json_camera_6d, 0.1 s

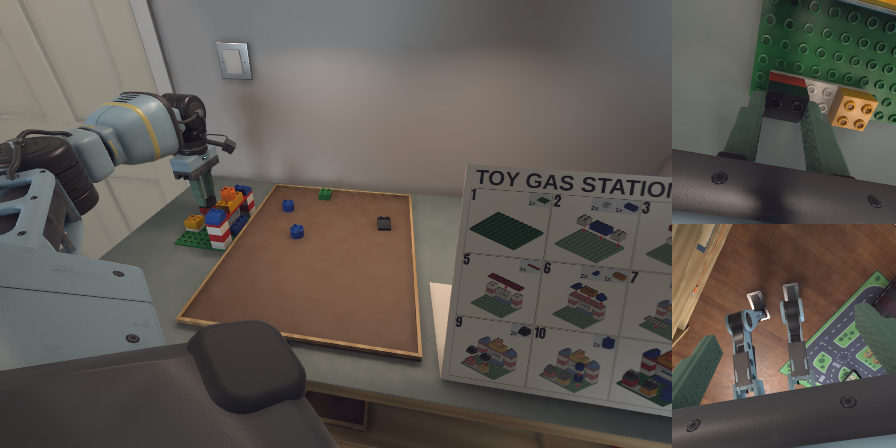R 249 242 82, 0 82 57, 60 45 -66, 110. L -326 -67 750, 0 83 56, -20 55 -81, 30. Base. Head 53 34. Camera 424, 0 -82 -57
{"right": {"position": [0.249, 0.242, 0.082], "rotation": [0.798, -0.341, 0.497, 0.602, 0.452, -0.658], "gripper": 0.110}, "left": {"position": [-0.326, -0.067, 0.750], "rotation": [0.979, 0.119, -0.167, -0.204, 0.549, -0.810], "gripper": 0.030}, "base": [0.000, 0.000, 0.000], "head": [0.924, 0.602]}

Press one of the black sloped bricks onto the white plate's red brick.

{"right": {"position": [0.249, 0.242, 0.082], "rotation": [0.798, -0.341, 0.497, 0.602, 0.451, -0.658], "gripper": 0.110}, "left": {"position": [-0.326, -0.067, 0.750], "rotation": [0.979, 0.120, -0.166, -0.204, 0.548, -0.811], "gripper": 0.000}, "base": [0.000, 0.000, 0.000], "head": [0.924, 0.602]}
